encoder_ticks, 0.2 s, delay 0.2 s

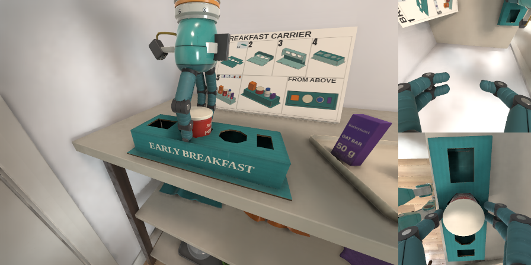R joints 119 22 -87 91 98 -77 94, 407 112 71, 2 1 -100, 100 -1 2, 73, tips 0 -47 145, 12 43 147, -12 43 147. L joints 156 41 -113 60 -74 109 -149, 567 192 436, 21 53 -82, -98 12 -18, 49, tips 0 34 131, 12 -32 132, -12 -33 132. Torso joints 428. Base. Head 20 28. Camera 188 31 170, 83 30 -47, 34 -94 0
3404,2295,1059,3079,3163,1173,3112,73,0,-47,145,12,43,147,-12,43,147,3825,2518,760,2736,1204,3287,349,49,0,34,131,12,-32,132,-12,-33,132,428,0,0,2048,2272,2368

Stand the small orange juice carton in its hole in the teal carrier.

3428,2310,1085,3082,3188,1145,3107,77,0,-48,145,12,46,146,-12,46,146,3826,2519,761,2737,1204,3287,350,50,0,34,131,12,-33,132,-12,-33,132,428,0,0,2048,2274,2368
